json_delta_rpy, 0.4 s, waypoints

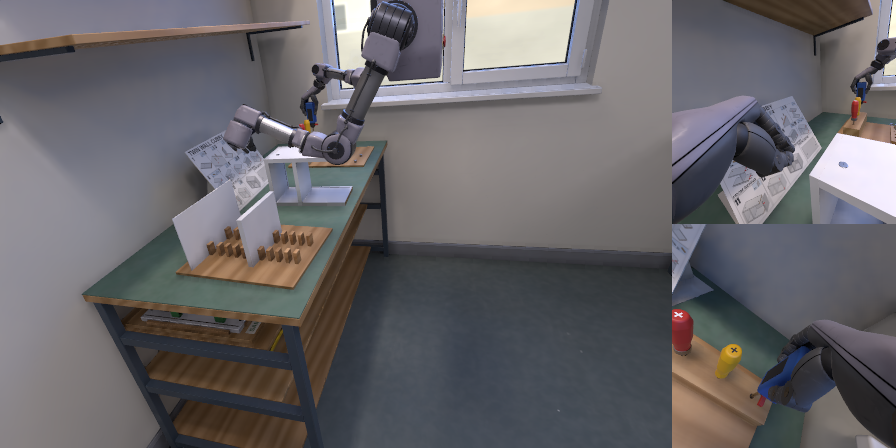R 593 -597 1028, 1 2 -100, 100 3 1, 36, tips 16 21 124, 23 72 125, 5 72 125, -13 71 122, -32 67 109. L 583 98 1057, -3 -66 -75, -76 50 -42, 0, tips 14 -38 123, 20 -48 125, 5 -50 124, -11 -51 122, -37 -88 109. Base. Camera -108 1306 1417, 28 -84 -47, -96 -26 -11

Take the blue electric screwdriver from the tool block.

{"right": {"position": {"x": 0.2, "y": -0.3, "z": 43.3}, "rotation": {"roll": 0.1, "pitch": 0.0, "yaw": 0.1}, "grip": 0.22, "thumb": {"thumb_x": 3.8, "thumb_y": 38.7, "thumb_z": -15.2}, "index": {"index_x": -2.0, "index_y": -22.8, "index_z": -7.0}, "middle": {"middle_x": 0.0, "middle_y": -12.6, "middle_z": -4.0}, "ring": {"ring_x": 0.5, "ring_y": -6.8, "ring_z": -1.9}, "little": {"little_x": -0.4, "little_y": -0.3, "little_z": 0.0}}, "left": {"position": {"x": 0.4, "y": 0.0, "z": 0.0}, "thumb": {"thumb_x": 1.0, "thumb_y": -3.7, "thumb_z": -0.9}, "index": {"index_x": 0.0, "index_y": -2.8, "index_z": -0.1}, "middle": {"middle_x": 0.0, "middle_y": 1.0, "middle_z": 0.1}, "ring": {"ring_x": -0.4, "ring_y": 0.1, "ring_z": 0.0}, "little": {"little_x": -0.3, "little_y": -0.3, "little_z": -0.1}}, "base": {"forward": 0.0, "left": 0.3, "turn_left": 0.0}}
